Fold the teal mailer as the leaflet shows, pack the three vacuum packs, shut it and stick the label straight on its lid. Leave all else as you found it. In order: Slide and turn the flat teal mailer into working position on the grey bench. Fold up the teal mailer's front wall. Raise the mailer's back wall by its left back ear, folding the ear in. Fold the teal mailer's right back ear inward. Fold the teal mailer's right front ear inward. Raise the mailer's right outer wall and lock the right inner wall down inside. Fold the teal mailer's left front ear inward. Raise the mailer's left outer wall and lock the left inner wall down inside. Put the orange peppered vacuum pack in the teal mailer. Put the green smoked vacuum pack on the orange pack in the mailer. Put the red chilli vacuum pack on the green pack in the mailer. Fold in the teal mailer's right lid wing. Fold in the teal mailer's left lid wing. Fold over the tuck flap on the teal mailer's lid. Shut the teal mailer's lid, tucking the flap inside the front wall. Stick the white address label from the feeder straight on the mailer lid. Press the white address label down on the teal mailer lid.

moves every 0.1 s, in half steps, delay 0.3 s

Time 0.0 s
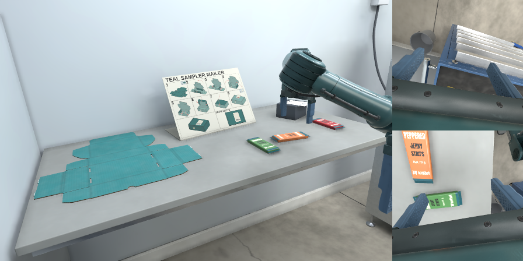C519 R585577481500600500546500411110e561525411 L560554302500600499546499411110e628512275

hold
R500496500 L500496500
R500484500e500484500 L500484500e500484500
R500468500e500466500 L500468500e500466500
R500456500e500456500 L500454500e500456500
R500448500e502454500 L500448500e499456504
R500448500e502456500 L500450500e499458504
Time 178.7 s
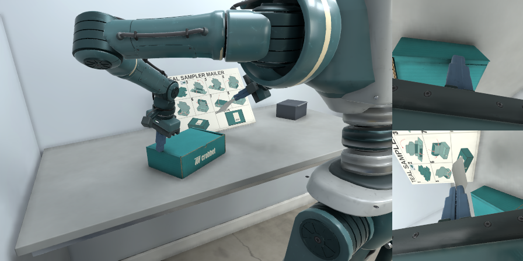C519 R529561502433550555538587468000e633541496 L461587451477595519428470562000e454500376

R414510432e397514467
R414510432
R413510434
R416512432
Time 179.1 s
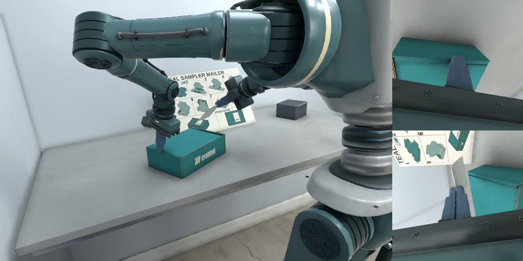C519 R510563487433550556538587468000e610546490 L461587451477595519428470562000e454500376

R440506452
R474504479
hold
R499502504
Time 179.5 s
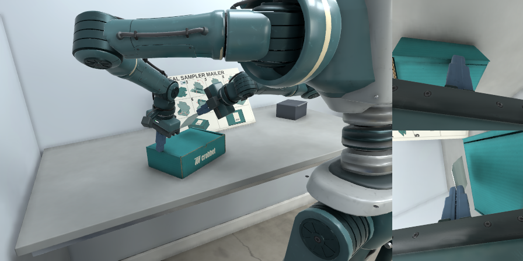C519 R492565472433549556538587469000e592547480 L461587451477595519428470562000e454500376

hold
R495516503
R489536502
R492544498
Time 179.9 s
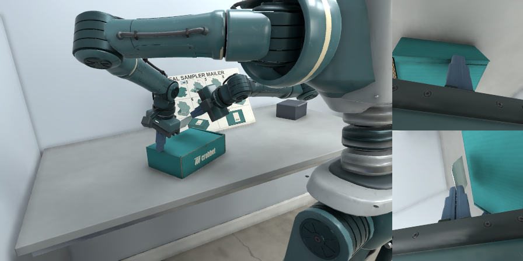C519 R491565471433549556538587469000e591548480 L461587451477595519428470562000e454500376

R499538498
R507536496
R513534491
R513534491e509510498
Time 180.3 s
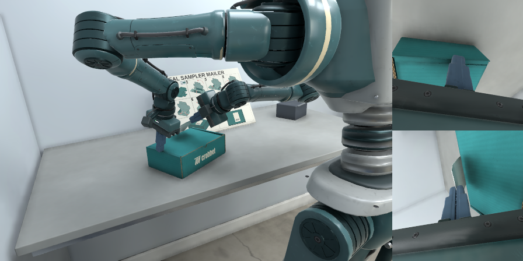C519 R490572471433549556538587469000e592550477 L461587451477595519428470562000e454500376

R511534490
R508530494
R505528495
R502522499
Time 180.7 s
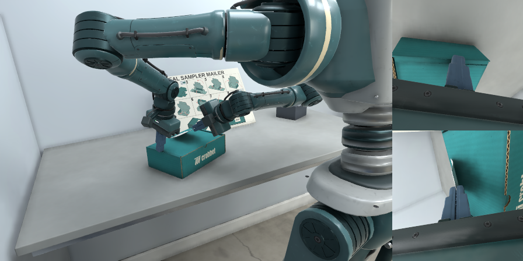C519 R492579469433549556538587469000e594553477 L461587451477595519428470562000e454500376

R502518500
R502512500
R502504500499502498511
hold
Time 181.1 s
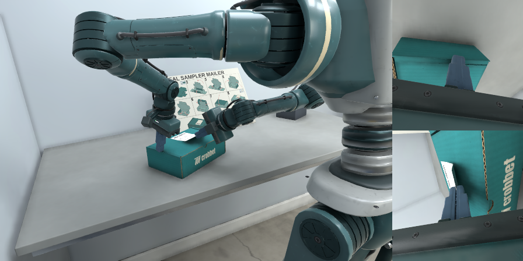C519 R494584468433549555538587469000e596555475 L461587451477595519428470562000e454500376

hold
R500500502500500500500
R500500500
R521498480
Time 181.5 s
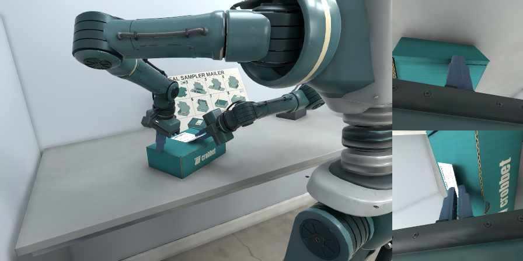C519 R494585467434550556539587468011e595555475 L461587451477595519428470562000e454500376

R550498456
R547498460
R521500482
hold
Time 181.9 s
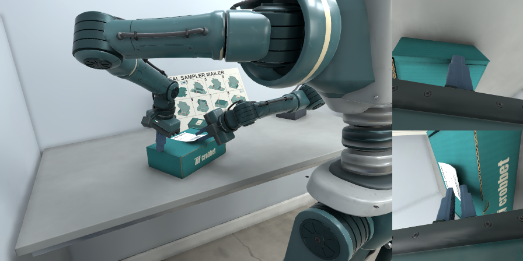C519 R498584464434550556538587468011e598557475 L461587451477595519428470562000e454500376

hold
hold
R467490527494500492489
R433480554487500485500e454460513
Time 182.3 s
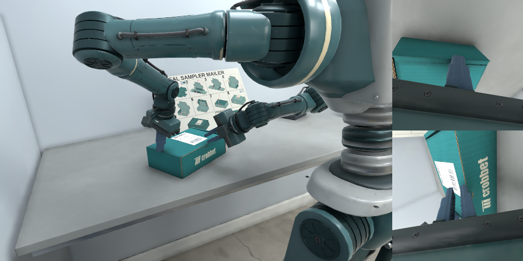C519 R502584460434550556538587468011e600558475 L461587451477595519428470562000e454500376

R420484565482500481500
R420498565482498481500
R422512566482498481500
R428522561484500482500
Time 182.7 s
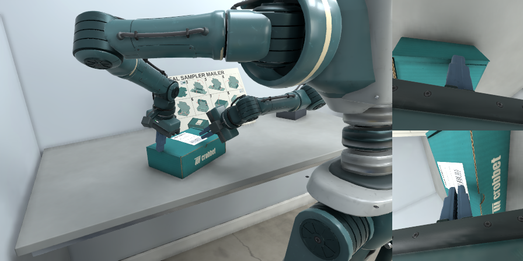C519 R493581468438558553544582463000e592551476 L461587451477595519428470562000e454500376

R454524536490500489500
R483524512
R499526504
R500524502
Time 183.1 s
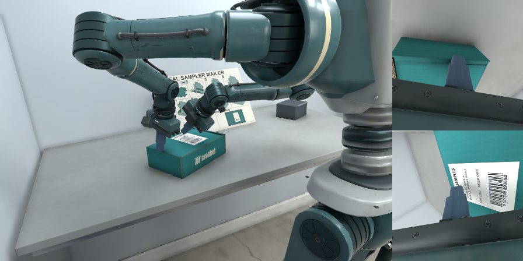C519 R478584481446571545555570454000e580544473 L461587451477595519428470562000e454500376

R500520502
hold
L500516500499500498500
hold
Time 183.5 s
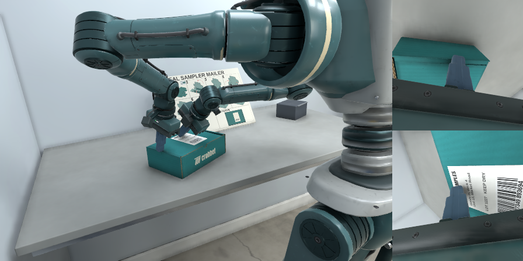C519 R477586481446571545554571454000e580545472 L461587451477595520428470562000e454500376

R500516502
R500502502
R505488497
R526486479499500498500
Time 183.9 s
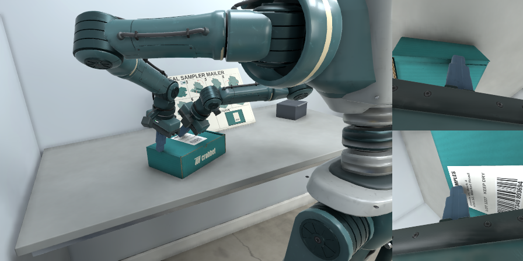C519 R477586481445571545554571455000e580545472 L461587451477595520428470562000e454500376

R544496463
R534520471
R513532491
R500524500
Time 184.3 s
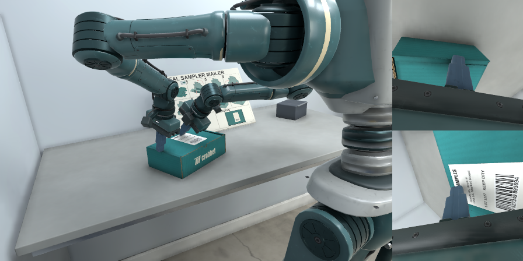C519 R481584478446572544555570454000e584547474 L461587451478596520428470562000e454500376

R500514502
R500500502
R502486499e500488510
R526484479
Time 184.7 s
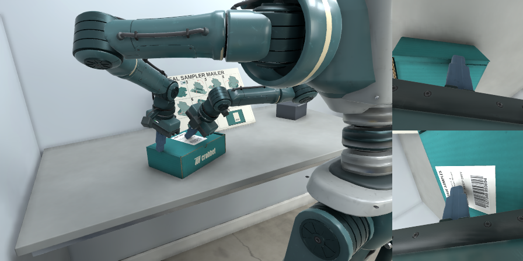C519 R484587475446571545555570455000e585548474 L461587451477595520428470562000e454500376

R546496464
R534520471
R510534492
R498526500
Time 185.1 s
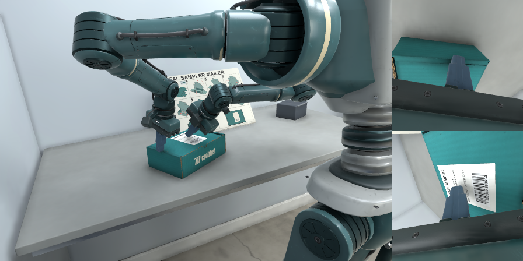C519 R488584472446572544555570454000e588549476 L461587451478596520428470562000e454500376

R500514502
R500500502
R500484502
R498482501
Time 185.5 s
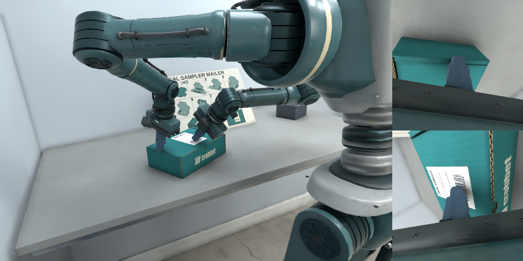C519 R491587470446571545554570454000e590551475 L461587451477595520428470562000e454500376

hold
hold
hold
hold
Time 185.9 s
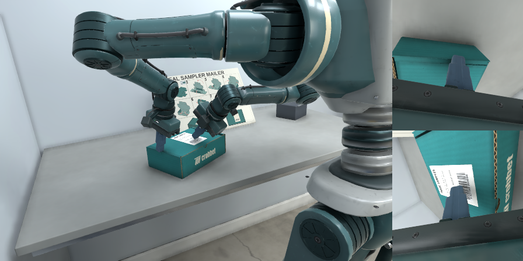C519 R491584470446572544555570454000e589550476 L461587451478595520428470562000e454500376

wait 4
R510468500 L500480500
R529440501500500500540 L497448495500500500540
R556446499500500500540 L489430469500500500540
R579470497500500500540 L483430434500500500540
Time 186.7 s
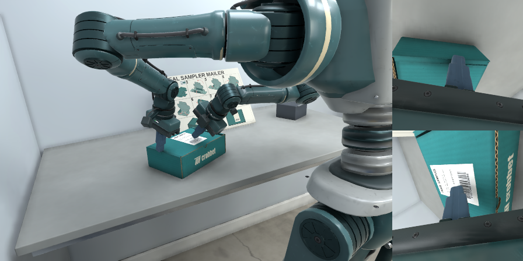C519 R492582470447572544555569454000e590549477 L461586451478596519427471562000e454500376

R588482495502500500537 L480432421500500500539
R588482495 L484432422
R588478495 L487430427
R586474494e554494525 L490432432
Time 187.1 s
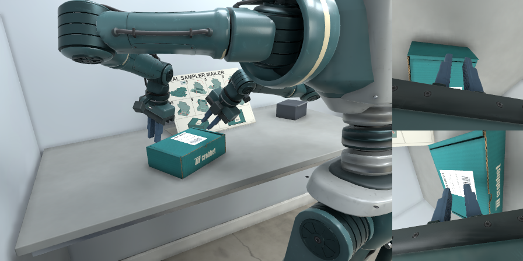C519 R507573469446572544555570454031e600550483 L458570439478596519427471562029e455497358

R584470494 L494458457
R577468496 L497486485
R549482500
hold
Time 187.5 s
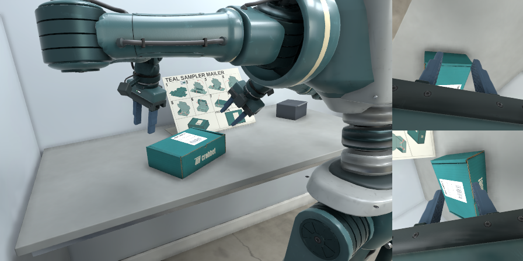C519 R525567468446571544555570455050e612549489 L456557425478596519427471562050e459499341

hold
R498500500
hold
hold
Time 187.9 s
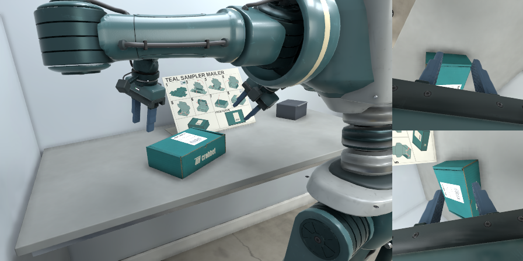C519 R532565468446572544555570454050e616549490 L456557425478596519427471562050e459499341

hold
hold
hold
hold
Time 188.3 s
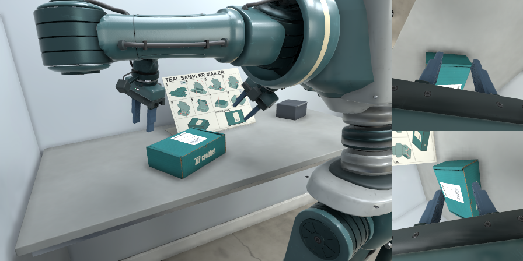C519 R532564468446572544555570454050e616549490 L456557425478596519427471562050e459499341

hold
hold
hold
hold
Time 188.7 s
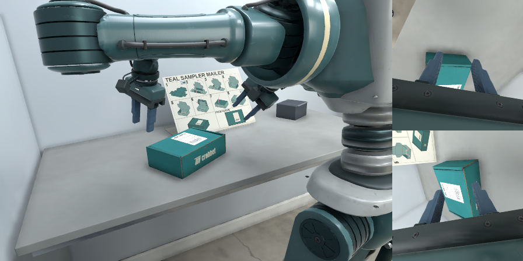C519 R532564468446572544555570454050e616549490 L456557425478596519427471562050e459499341

done
